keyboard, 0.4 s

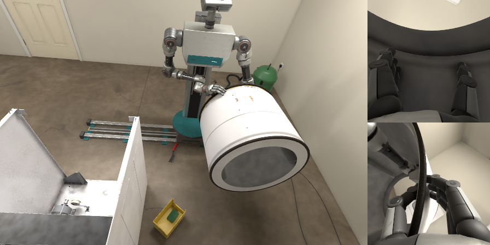R 371 843 1159, 74 -29 -61, -46 -87 -15, 9, tips 0 -21 145, 23 -6 140, 0 5 145, -23 5 146. L 697 825 750, 3 -33 -94, 97 24 -5, 126, tips 0 72 147, 23 -74 147, 0 -74 147, -23 -71 148. Base. Camera 1725, 6 72 70, 100 -8 0

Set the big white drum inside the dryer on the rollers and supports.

R> a12 f1 w24 q2 j3 x9 L> a11 f19 w26 q2 thumb 0 2 -1 ring 0 -2 -2
